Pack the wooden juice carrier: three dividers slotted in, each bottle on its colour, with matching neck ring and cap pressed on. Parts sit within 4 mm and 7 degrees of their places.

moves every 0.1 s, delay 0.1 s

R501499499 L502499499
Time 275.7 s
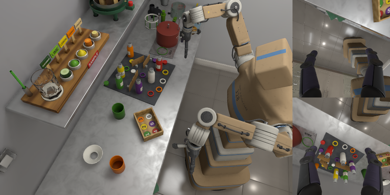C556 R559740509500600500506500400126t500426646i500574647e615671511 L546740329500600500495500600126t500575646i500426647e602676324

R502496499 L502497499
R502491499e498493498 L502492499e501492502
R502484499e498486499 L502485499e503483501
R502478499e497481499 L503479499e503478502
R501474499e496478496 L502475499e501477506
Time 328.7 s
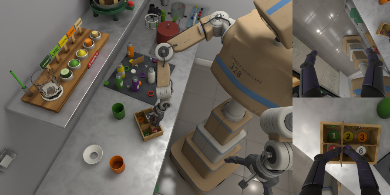C556 R505794399469595491463497593000t500495645i500508645e522689446 L575674287500600500444500583126t500575646i500426647e625610314

R501503500499500496500
R500508500
R500513501499500498500
R501513501
R501509500
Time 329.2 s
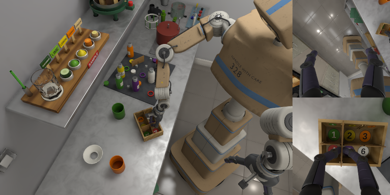C556 R505799399473596490463499593000t500495645i500508645e523692446 L576674287500600500444500583126t500575646i500426647e625610314

R501505500
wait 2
Rt500510495i500482491
Rt500501500i500499500
Rt500498500i500502500
Rt500496500i500504500
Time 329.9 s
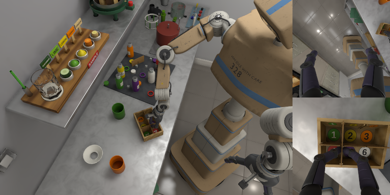C556 R505800399473596490463499593000t500494645i500509645e524692445 L576674287500600500444500583126t500575646i500426647e625610314

Rt500488500i500509500
Rt500487501i500511501
Rt500492501i500506501
hold
R501496501
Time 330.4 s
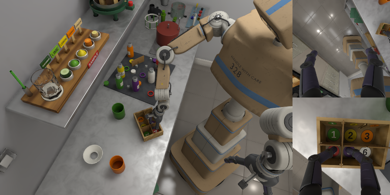C556 R505801399473596490463499593021t500481646i500519646e524693445 L575674287500600500444500583126t500575646i500426647e625610314

R501491501
R501484501
R501477500
R501476500
R501482500
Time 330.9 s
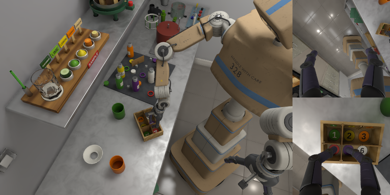C556 R505792399473596490463500593021t500481646i500519646e521687448 L575674287500600500444500583126t500575646i500426647e625610314

R502489501
R501495501
hold
hold
hold
B498498500
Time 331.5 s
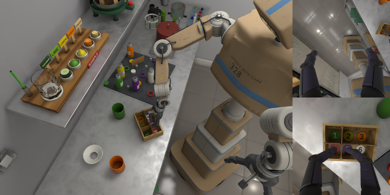C556 R505790399473596490463499593021t500481646i500519646e520686448 L575674287500600500444500583126t500575646i500426647e625610314

B491493500
B480486500
B471479501
B463474501
B457470500
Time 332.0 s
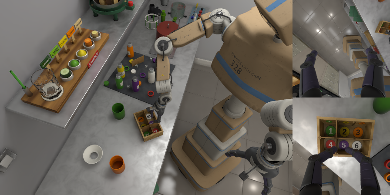C556 R510790410473596490463499593021t500481646i500519646e525686462 L580674298500600500444500583126t500575646i500426647e632609328

B453467500
B453466501
B455467501
B459470500
B467476500
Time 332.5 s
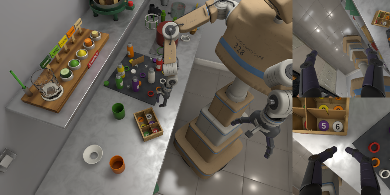C556 R519790436473596490463499593021t500481646i500519646e533686485 L590674324500600500443500582126t500575646i500426647e639610352

B475482500
B485489500
hold
hold
hold
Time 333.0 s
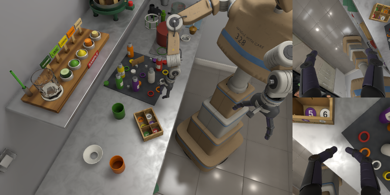C556 R524790450473596490463500593021t500481646i500519646e538686498 L594674338500600500443500582126t500575646i500426647e643610365

hold
hold
hold
hold
hold
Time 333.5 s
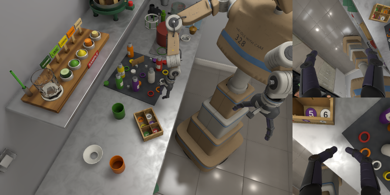C556 R524790449473596490463500593021t500481646i500519646e538686498 L594674338500600500444500583126t500575646i500426647e644609365

hold
hold
R501490501t500502500i500499500
R501480501t500505498i500494498
R501466500t500503499i500497499
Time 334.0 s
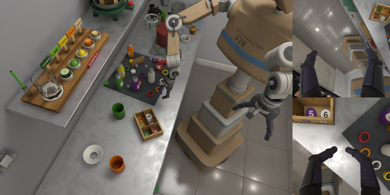C556 R523787449473596490463499593019t500482646i500518646e537684499 L594674337500600500444500583126t500575646i500426647e644610365

R501455501t500499500i500500501
R500450504
R498453508
R493465520500500501500
R488478533500499501500
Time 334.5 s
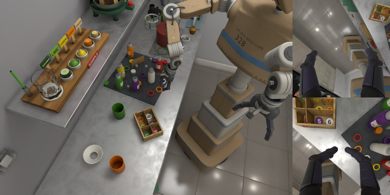C556 R523767451473596489463500593018t500483646i500517647e533672504 L594674337500600500444500583126t500575646i500426647e644610365

R483489544500498502500
R481500549499498503500
R480507552498498503500
R480511553498497503500
R481513551499497504500
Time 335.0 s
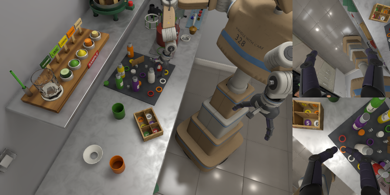C556 R514763474469594487460500592018t500483646i500517647e534668530 L594674338500600500444500583126t500575646i500426647e644610365

R481515550499497504500
R481516549498497504500
R481517549497497504500
R481517549497496504500
R481518550498496504500
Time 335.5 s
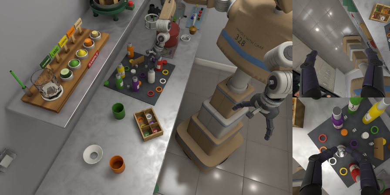C556 R501773504464591481455500589018t500483646i500517647e545671556 L594674338500600500443500583126t500575646i500426647e644610365

R482519549498497504500e508504510
R482519548498497504500e505506504
R481518548498497504500e501513499
R481520548498498504500
R482520545498499503500
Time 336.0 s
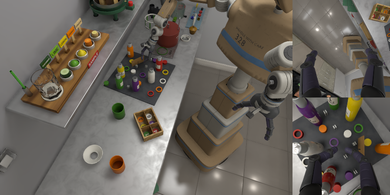C556 R490784530459588476449500586018t500483646i500517647e548676558 L594674338500600500444500583126t500575646i500426647e644610365

R484519542499499503500
R489515530499499502500
R495510516
R499504507
hold
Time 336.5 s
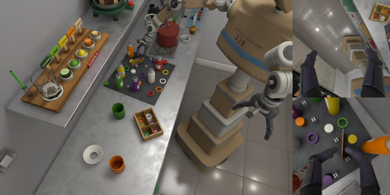C556 R483793546458587473447501585018t500483646i500517647e549688554 L594674338500600500444500583126t500575646i500426647e644610365

R501498499
hold
hold
hold
hold
hold
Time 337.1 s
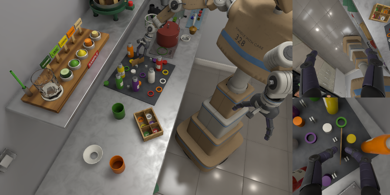C556 R483793547457586473448501585018t500483646i500517647e549689553 L594674338500600500444500583126t500575646i500426647e644610365

R502497499
hold
hold
R502504499
R502511499
R502513500
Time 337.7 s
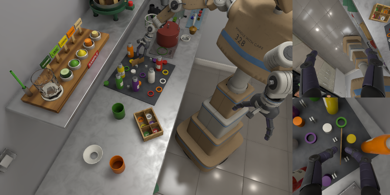C556 R483794547457586473448501585018t500483646i500517647e549690553 L594674338500600500443500583126t500575646i500426647e644610365

R502510500
R503505500
hold
hold
Rt500504501i500494500
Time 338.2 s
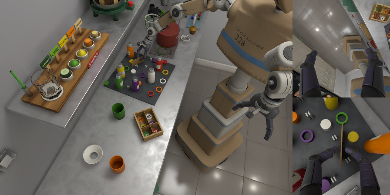C556 R483800547457586473448501585018t500483646i500517647e552698548 L594674338500600500444500583126t500575646i500426647e644610365

hold
Rt500505500i500494500
Rt500506500i500494500
Rt500506500i500494500
Rt500506500i500494500
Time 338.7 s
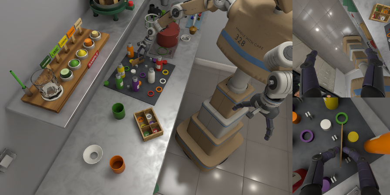C556 R483800547457586473448501585004t500489646i500510647e552698548 L594674338500600500443500583126t500575646i500426647e644610365

R502497499t500502499i500497499
R501492499t500510495i500485492
R501486498t500518489i500473483
R503481495t500524486i500466477
R504476490i500467478
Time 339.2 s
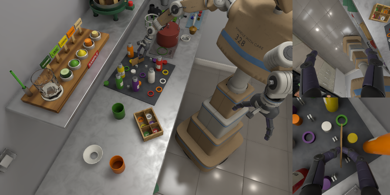C556 R483796546457586474448500585000t500493645i500506646e550694550 L594674338500600500443500583126t500575646i500426647e644610365

R506473477500501500500t500522487
R507470463
R509470455501501500500
R509469453
R509468452500501500500
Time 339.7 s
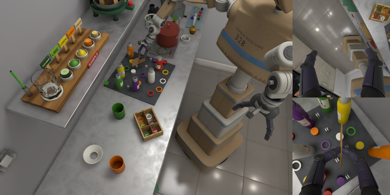C556 R486780527456586476450499586000t500493645i500506646e548673559 L594674338500600500443500583126t500575646i500426647e644610365

R508469452
R508469451500502499500
R508470453500502499500
R508469452500502500500e486489482
R508470453500502500500
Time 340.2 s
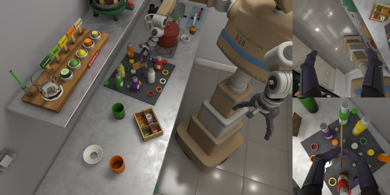C556 R490764501455586477453499588000t500493645i500506646e544667555 L594674338500600500444500583126t500575646i500426647e644610365

R508470453501502500500
R508470452501502500500
R508470452500502500500
R509470452500503500500
R509471452501503500500
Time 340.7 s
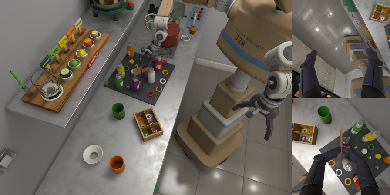C556 R493750478454586479456498590000t500493645i500506646e537663542 L594674338500600500444500583126t500575646i500426647e644610365

R509472450501502500500
R508474450501502500500
R508476450501503500500
R509479448501503500500
R510484448
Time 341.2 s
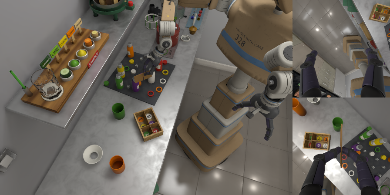C556 R496737451453587482460497592000t500493645i500506646e532656516 L594674338500600500444500583126t500575646i500426647e644610365

R510490448500502501500
R509497451500502501500
R507506456
R507515461500501500500
R506526469
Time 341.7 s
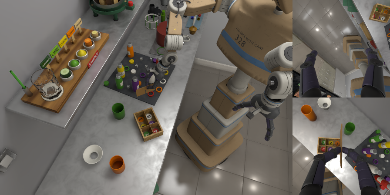C556 R500737422453587485463496593000t500493645i500506646e539658483 L594674337500600500444500583126t500575646i500426647e644610365

R504535476
R503541485500500501500
R502542493
R501534498499500501500
R501522501
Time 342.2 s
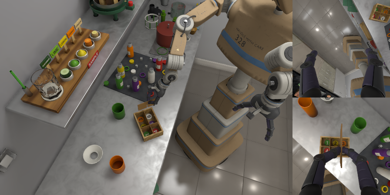C556 R501758413452587486464496593000t500493645i500506646e547672471 L594674337500600500444500583126t500575646i500426647e644610365

R501510502
hold
hold
hold
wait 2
R500499504
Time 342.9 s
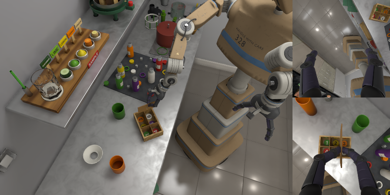C556 R501761413452586485464496593000t500493645i500506646e547674471 L594674337500600500444500583126t500575646i500426647e644610365

R500499505
hold
hold
hold
R502500502 L502502502
R502506502e503507495 L502508502e496510501
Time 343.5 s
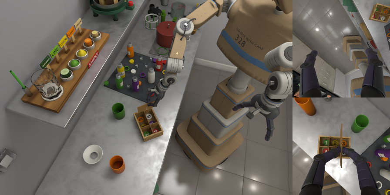C556 R501761414452586485464496593000t500493645i500506646e547674472 L594674337500600500444500583126t500575646i500426647e644610365

R501515501e504516495 L502516502e496519502
R501522501e504524496 L502522502e497524500
R501523502e504525496 L502524502e498524497
R501521502e503523497 L502523502e497524498
R502520502e503523497 L502521502e496523500
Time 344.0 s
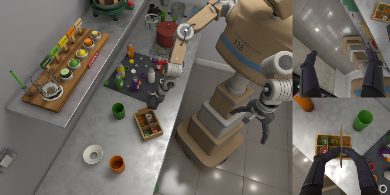C556 R501772414452586485464496593000t500493645i500506646e547684471 L594685337500600500444500583126t500575646i500426647e645620363

R502518502e502522497 L502519502e496522501
R501516502e502519497 L502517502e495521502
R501511502e500516498 L502512502e493520507
Le493513507
hold
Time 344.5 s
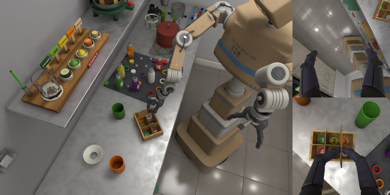C556 R501781414452586485464496593000t500493645i500506646e547692471 L594694337500600500444500583126t500575646i500426647e645628364

hold
hold
hold
hold
hold
hold
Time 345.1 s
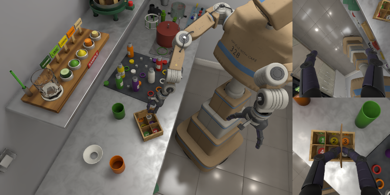C556 R501781414452586485464496593000t500493645i500506646e547692471 L594694337500600500444500583126t500575646i500426647e644629365

hold
L502500502
hold
R500500501500501500500
R499502500
R499502499501501499500
R500501499501501499500
R501500501500501500500
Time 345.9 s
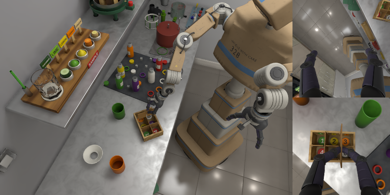C556 R500782414452587486465496594000t500493645i500506646e549694469 L594694337500600500444500583126t500575646i500426647e644629365

R501499502
hold
hold
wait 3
R501500502
R501503502
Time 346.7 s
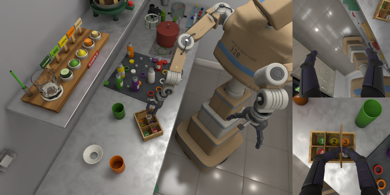C556 R500782413452587487466496594000t500493645i500506646e550695468 L594694337500600500444500583126t500575646i500426647e644629365

R502505502
R502506503
R502505502
R501505502
R501505502
